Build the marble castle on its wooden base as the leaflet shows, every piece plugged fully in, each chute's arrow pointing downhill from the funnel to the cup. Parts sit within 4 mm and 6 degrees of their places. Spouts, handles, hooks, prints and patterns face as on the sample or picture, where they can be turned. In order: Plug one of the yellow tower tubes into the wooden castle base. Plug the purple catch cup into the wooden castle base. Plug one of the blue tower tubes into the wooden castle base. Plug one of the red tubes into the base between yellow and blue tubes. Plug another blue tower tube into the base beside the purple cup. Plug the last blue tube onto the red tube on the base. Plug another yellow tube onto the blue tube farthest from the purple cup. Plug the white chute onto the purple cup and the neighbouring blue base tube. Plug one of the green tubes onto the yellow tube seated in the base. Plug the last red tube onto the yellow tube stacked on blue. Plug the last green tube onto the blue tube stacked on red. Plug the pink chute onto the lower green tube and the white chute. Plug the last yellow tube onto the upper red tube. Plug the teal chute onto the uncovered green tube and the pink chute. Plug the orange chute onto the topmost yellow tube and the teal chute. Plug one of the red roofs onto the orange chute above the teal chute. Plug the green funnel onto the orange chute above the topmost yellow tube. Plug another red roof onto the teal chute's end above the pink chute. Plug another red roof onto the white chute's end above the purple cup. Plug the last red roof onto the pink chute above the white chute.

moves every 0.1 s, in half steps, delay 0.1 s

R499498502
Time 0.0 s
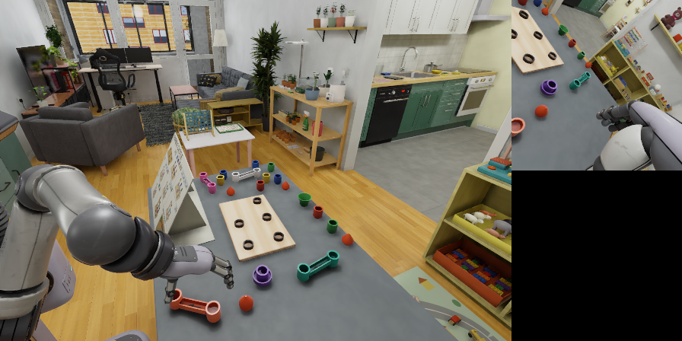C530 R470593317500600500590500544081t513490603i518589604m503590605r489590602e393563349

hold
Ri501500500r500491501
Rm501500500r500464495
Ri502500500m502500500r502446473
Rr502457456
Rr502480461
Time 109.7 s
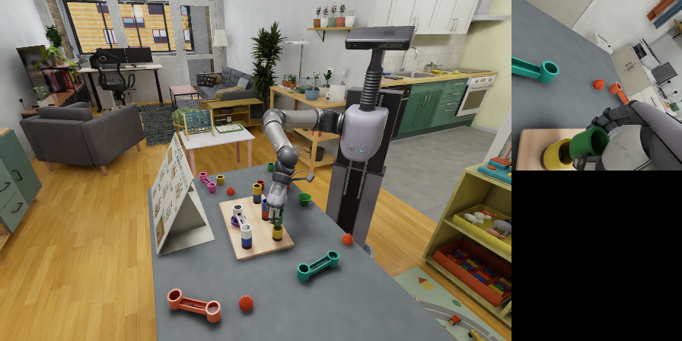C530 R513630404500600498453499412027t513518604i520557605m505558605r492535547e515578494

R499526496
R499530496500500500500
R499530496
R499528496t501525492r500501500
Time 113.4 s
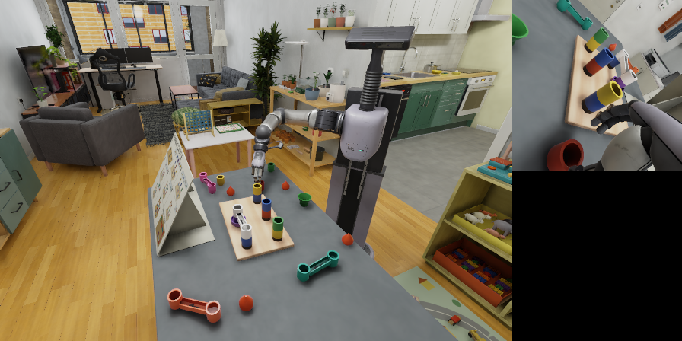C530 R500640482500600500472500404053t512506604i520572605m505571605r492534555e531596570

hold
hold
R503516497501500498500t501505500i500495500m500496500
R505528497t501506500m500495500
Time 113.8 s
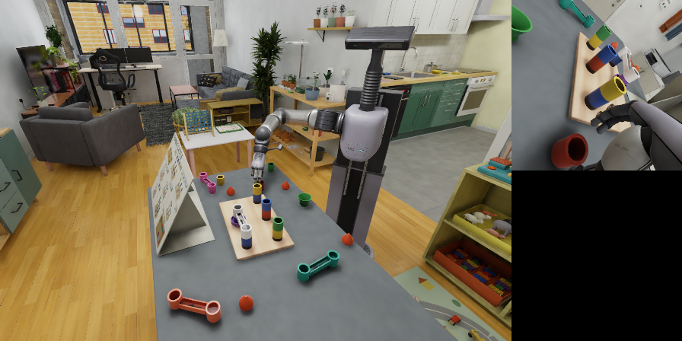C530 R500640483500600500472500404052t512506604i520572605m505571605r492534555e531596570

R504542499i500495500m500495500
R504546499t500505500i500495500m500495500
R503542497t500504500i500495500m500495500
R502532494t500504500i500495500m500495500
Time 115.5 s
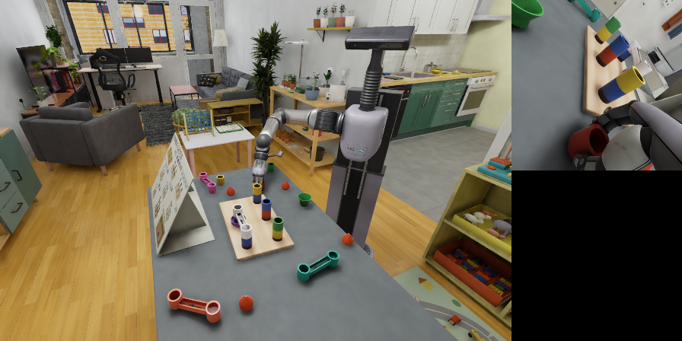C530 R501649483500600500472500404027t513519604i520559605m505558605r492534550e532596571

Rr500500498
hold
R500488494
R500464494r500501499
R499432485
R497406472
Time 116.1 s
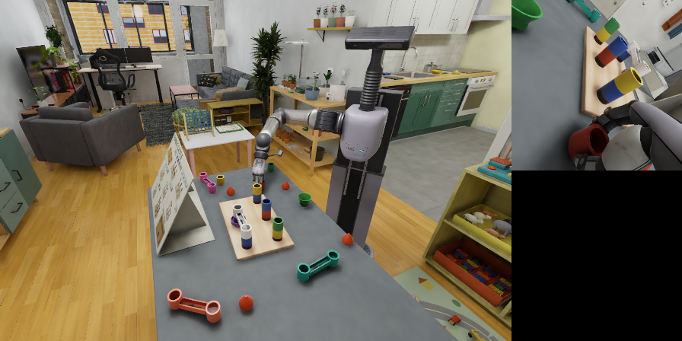C530 R501647483500600500472500404027t513519604i520559605m505558605r492534548e532596571

R492396449
R487400426r500501499
R482412403
R478428389
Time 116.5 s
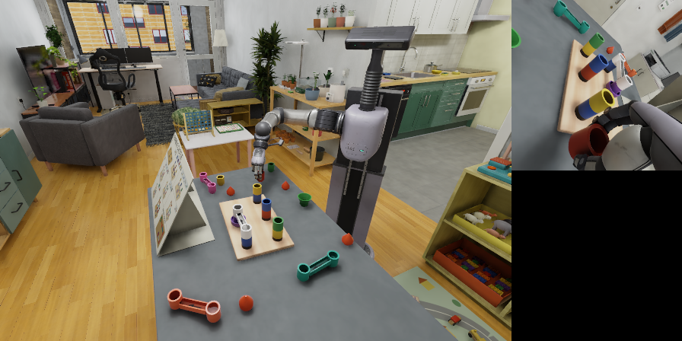C530 R500631477500600500472500404027t513519604i520559605m505558605r492535548e527594566

R480446390
R483468401
R489486427499500502500
R494496456
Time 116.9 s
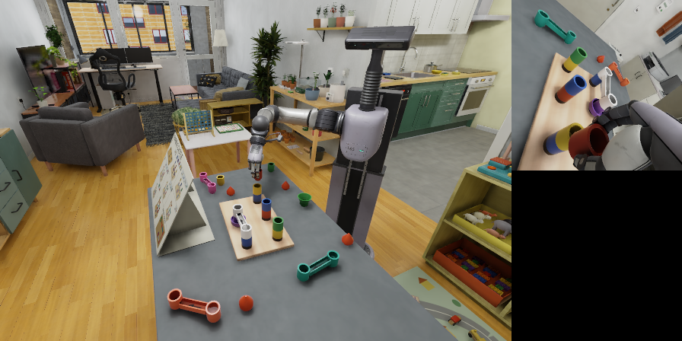C530 R496621459501600500472501404027t513519604i520559605m505558605r492536547e515585548

R496502480
hold
hold
hold
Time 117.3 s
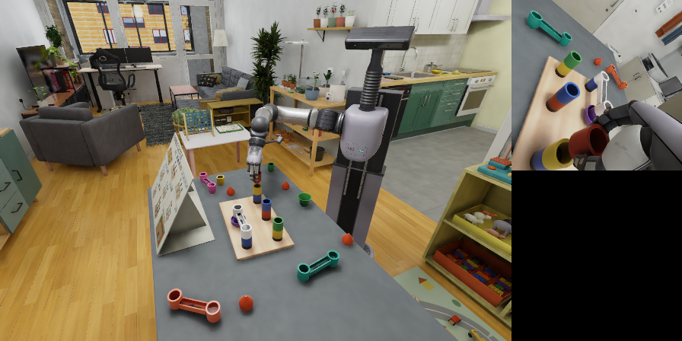C530 R496620455500600500473500404027t513519604i520559605m505558605r492536547e515584546

hold
R503506499
R502512501499500497500
R503514503
R502516501
R503520499
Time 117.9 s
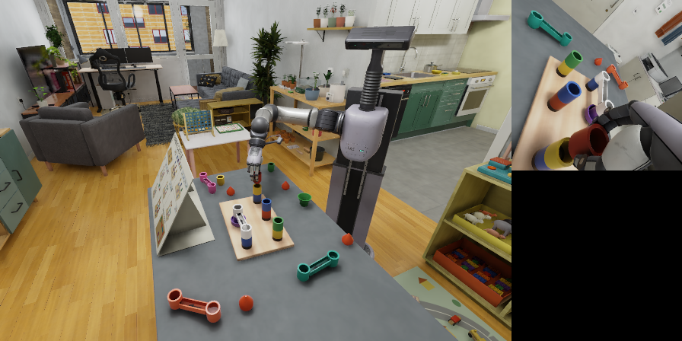C530 R496621456501600499472499404027t513519604i520559605m505558605r492536547e515585547

R501526496
R499528496500500500500
R499528496
R499526497
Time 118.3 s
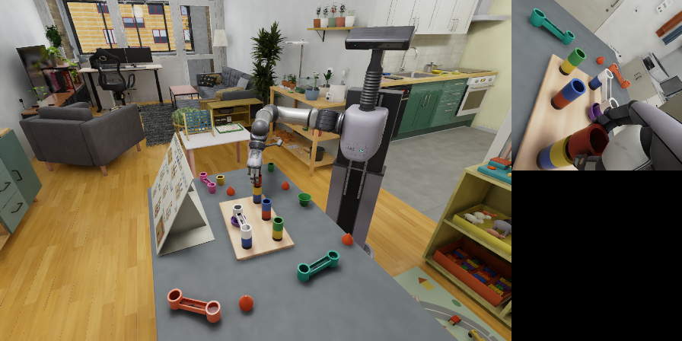C530 R496625456501600499473499404027t513519604i520559605m505558605r492536547e515586548

R501526496
R501528496
R499530496
hold
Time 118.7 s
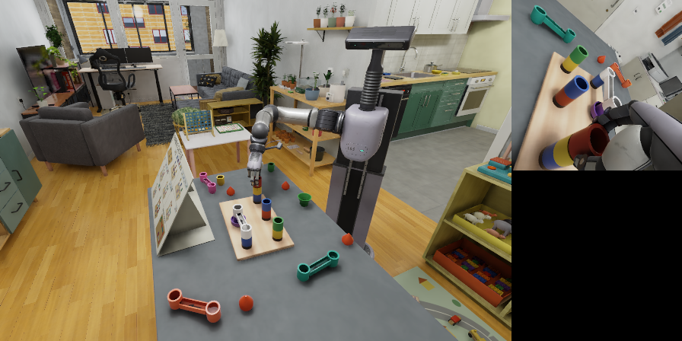C530 R496628456500600498473498404027t512519604i520559605m505558605r492536547e515586548

hold
R499520497
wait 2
R499516497t502513498i499494499m500494499
R499512497t501500500i500499500m500499500
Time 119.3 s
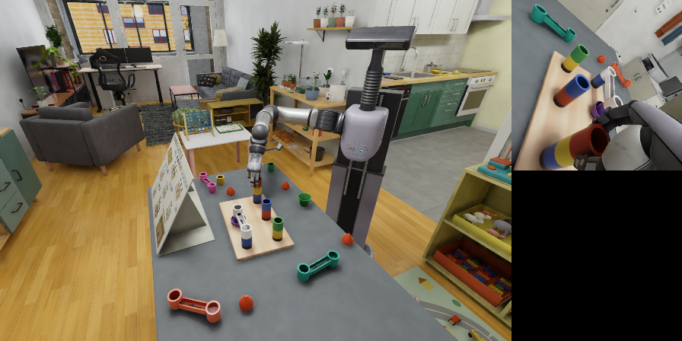C530 R496628456500600498473498404026t512519604i520558605m505558604r492536547e515586548

R499510497t500498500i500501500m500501500
R501506496t500498500i500503500m500503500
R503496497t500497500i500504500m500504500
R503486497t500492500i500508500m500509500r500499502
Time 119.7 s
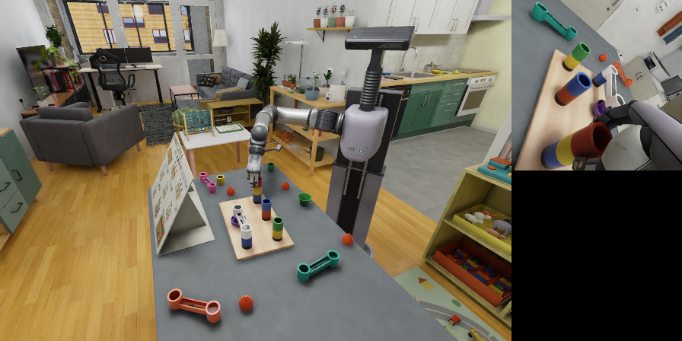C530 R496629456501600499473499404032t512516604i520561605m505560604r492536547e515586548

R501462498t500491500i500509500m500511500r500499504
R503440505500496500500t501493500r500498505
R511432535500486500500i500504500r500499505
R520440572500474500500r500499504
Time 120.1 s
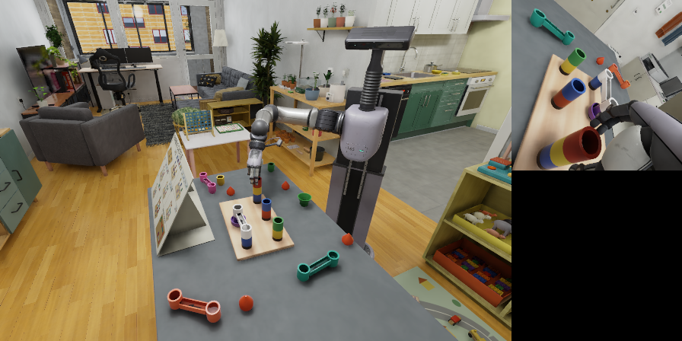C530 R496623457501600499473499404050t512508604i520570605m505570605r492534551e516586548

R530474605502462501500r500500503
R537506622502456501500
R539534629502454501500
R539546629502454501500
